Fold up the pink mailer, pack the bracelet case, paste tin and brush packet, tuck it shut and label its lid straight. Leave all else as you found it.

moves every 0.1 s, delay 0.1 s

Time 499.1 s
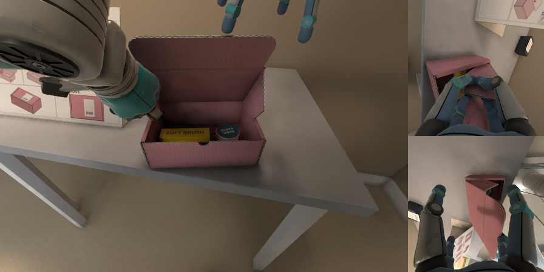C542 R515509329492598519430509429126t500427623i573500623m500573623r427500623e585459300 L471543320499575566423457547002t500508622i508500623m500492623r492500622e400501283 E498542

R468506513499501494500 Li480501487m503518488r518501488
R479504508 Lt501487492i480501487m503519488r518501488
R491501503500500499500 Li480501487m503518488r518501488
Li480501487m503518488r518501488
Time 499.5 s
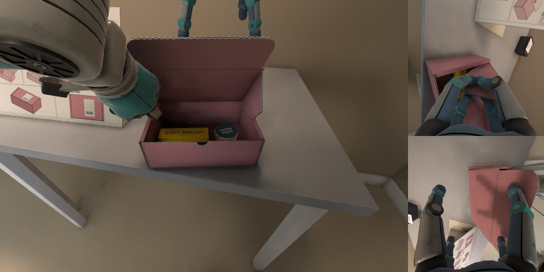C542 R504512334500598517430512430126t500427623i573500623m500573623r427500623e572459302 L471543320499575566423457547002t500508622i508500623m500493623r492500622e400501283 E498542

Lt501487492i480501487m503518488r518501488
Lt501487492i480501487m503518488r518501488
R501500498 Lt501481487i472501478m503527480r526501480
R501501497 Lt501478484i467501472m502532474r531501474
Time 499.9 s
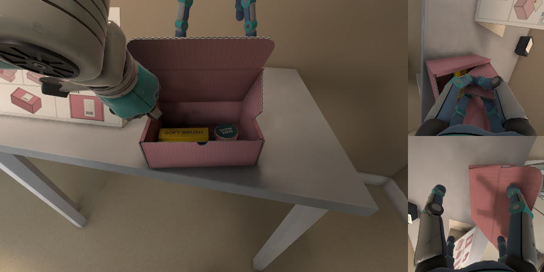C542 R503512334500598517430512429126t500427623i573500623m500573623r427500623e572459302 L471543320499575566423457547002t500508622i508500623m500492623r492500622e400501283 E498542

R500501496 Lt501477483i467501471m502532473r531501473
R500502496 Lt501477483i467501471m502532473r531501473
R501502496 Lt501478483i467501471m502532473r531501473
R501502495 L501499500500500500500t501478483i467501471m502532473r531501473
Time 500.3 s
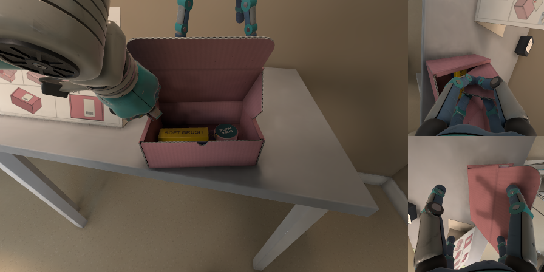C542 R504513333500598517430512429126t500427623i573500623m500573623r427500623e573460302 L471543320499575566423457547001t500507622i507500623m500493623r493500622e400501283 E498542

R500501496 Lt500488493i481501488m502518489r518501489
Lt500500501i499500500m500501500r501500500
L500499499t500502500i501500500m500499500r499500500
Lt500502500i503500500m500497500r497500500
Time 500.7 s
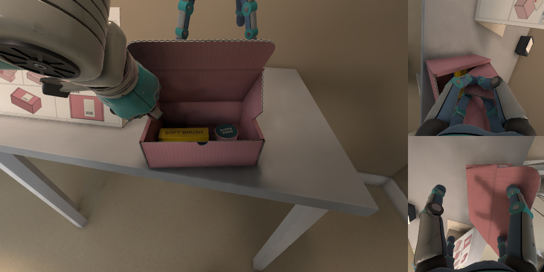C542 R504514332500598517430512429126t500427623i573500623m500573623r427500623e573460302 L471543320499575566423457547003t500509623i509500624m500492624r492500623e400501283 E498542

Lt500503499i503500499m500497499r497500499
Lt500508499i508500499m500491499r492500499
Lt500510500i510500499m500489499r490500500
Lt500509500i510500499m500492500r492500500
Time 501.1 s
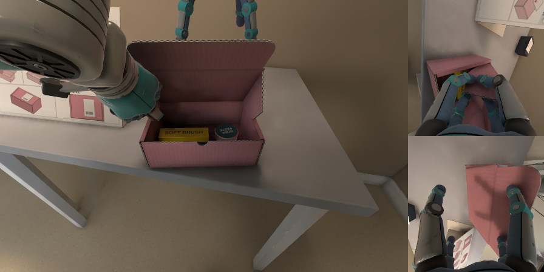C542 R504514332500599517430512429126t500427623i573500623m500573623r427500623e573460302 L471543320499575566423457547014t500514622i514500623m500487623r487500622e400501283 E498542

Lt500503501i508500500m500496501r496500501
hold
L500495496i501500501
L500489491t500499500i497500501m500501500
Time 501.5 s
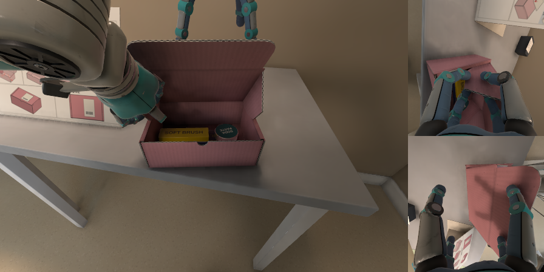C542 R504514332500599517430512429126t500427623i573500623m500573623r427500623e573460302 L471543320499575566423457547025t500519623i523500623m500481623r481500623e400501283 E498542

L500481485
Ri500500499 L500475480
L495475481498501498500t500509500i507500500m500491500r491500500
L485482487494503496500t500516500i515500500m500484500r484500500
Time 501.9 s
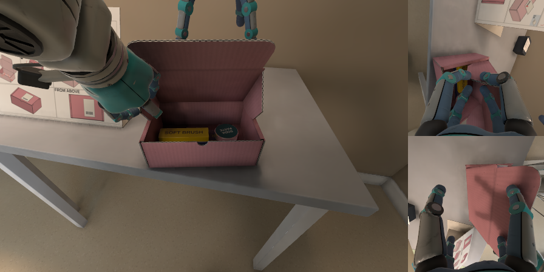C542 R504514332500599517430512429126t500427623i572500623m500573623r427500623e573460302 L471535313499575566423458547024t500519623i520500623m500481623r481500623e399498283 E498542

L475488492490505494500e460486485
L469489493488507492500e452479478
R500502495 L467487493488507491500
R501507488i500500501 L467486493488508490500r497500500
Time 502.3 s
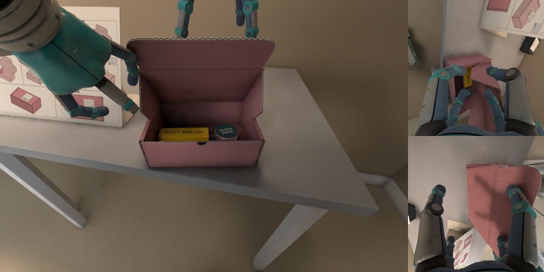C542 R503514332500599517430512429126t500427623i572500622m500573623r427500623e573460302 L461530309512583554424473559054t500534623i534500624m500466623r467500623e380490275 E498542

R501513482 L473490505488507491500r499500500
R501518479 L482497530489504492500
R501523479 L491502549489503494500
R501527480498500500500i501500500 L497505555490503495500
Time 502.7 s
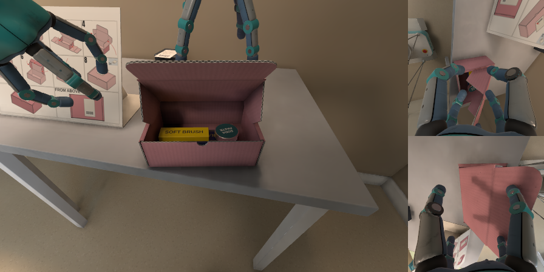C542 R504520325500598517430513429126t500427623i572500624m500573623r427500623e575464303 L451528316527589538427493568056t500535623i535500624m500465623r465500623e372485269 E498542

R500529481497500500500 L505506553492502495500
R500531483496500500500i502500499 L514507550494501497500
R501532486496500500500 L524508546496501499500
R500531489496500501500 L532509542
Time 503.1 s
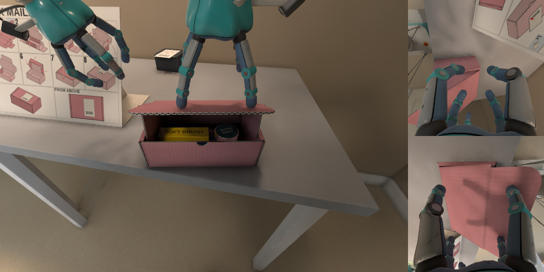C542 R504534317500599513430509429126t500427623i572500624m500573623r427500623e575472302 L455531339533591526429505570056t500535623i535500624m500465623r465500623e385487280 E498542

R500529492496500501500i502500499 L536510539
R500525494496500500500e498515498 L537511536501500499500
R500521496496500500500e496510499 L538514531500500498500
R500518497e498509499 L540519526500500497500
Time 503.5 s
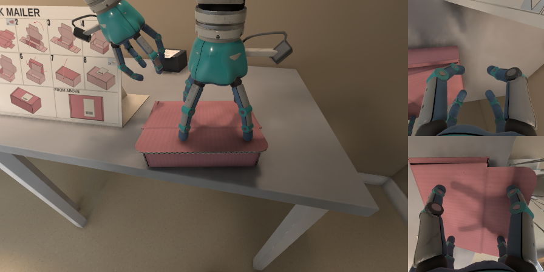C542 R504546314500600506430505428126t500427623i573500623m500573623r427500623e573479302 L471536356535590525430507571056t500535623i535500624m500465623r465500623e407489290 E498542

R500512499e500508499 L541525518499500495500
L541529511498501494500
L536528505498501493500
L528522503499501494500
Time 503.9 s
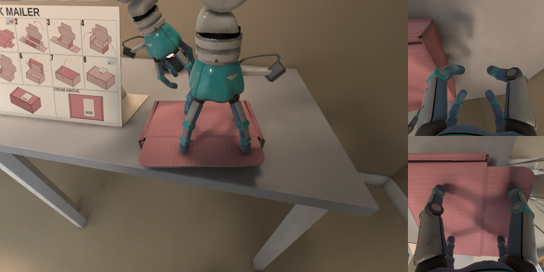C542 R504550314500600505431503428126t500427623i574500623m500573623r427500623e573480301 L489547363542588521432515572056t500535623i535500624m500465623r465500623e428494292 E498542

R500499499 L517515501
Ri499500500 L508506500500500499500
hold
hold
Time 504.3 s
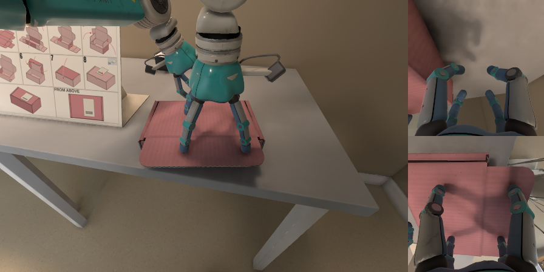C542 R504550314500600505430503428126t500427623i574500623m500573623r427500623e573480301 L495553364546586520433519572056t500535623i535500624m500465623r465500623e435495291 E498542

hold
Ri499500501
L501500498
L505506496
